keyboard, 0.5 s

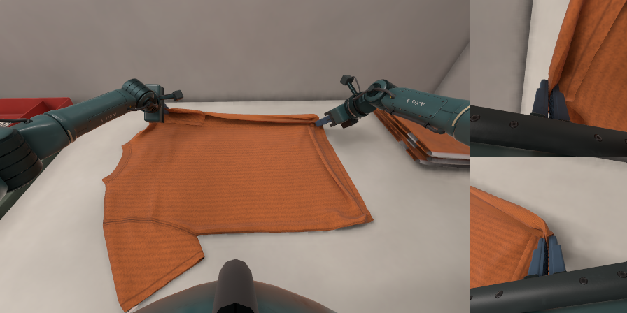R 294 402 603, -38 75 54, 82 -1 58, 4. L -249 385 655, 0 66 75, -1 75 -66, 4. Base. Head 0 43. Camera 1241, 0 68 73, 100 0 0

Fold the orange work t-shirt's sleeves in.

R> d1 r19 s10 k2 q1 l2 x2 L> d2 r40 s33 k4 x1
